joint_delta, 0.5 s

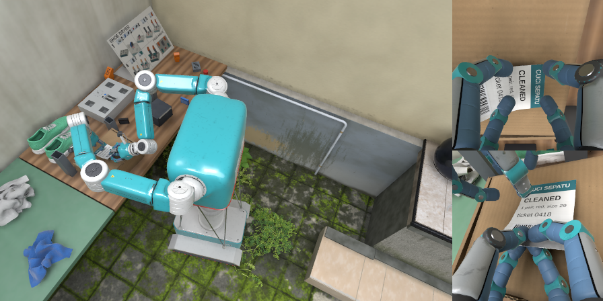R joints 99 14 -102 107 30 -89 -76, 478 41 138, 88 8 -48, -42 -37 -83, 0, tips 0 -5 123, 10 0 117, 0 6 122, -11 0 121. L joints 92 21 -74 58 -89 88 80, 561 48 152, 3 -1 -100, 90 43 2, 44, tips 0 29 123, 28 0 123, 0 -28 123, -28 0 123. Torso joints 408. Base. Camera -160 667 1314, 8 -55 -83, -98 -21 5

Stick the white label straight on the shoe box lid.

R500498498500496497502500t501507496i497501498m503492496r500501500 L481460483504480469534501t500500500i500500500m500499500r500500500 B500500500
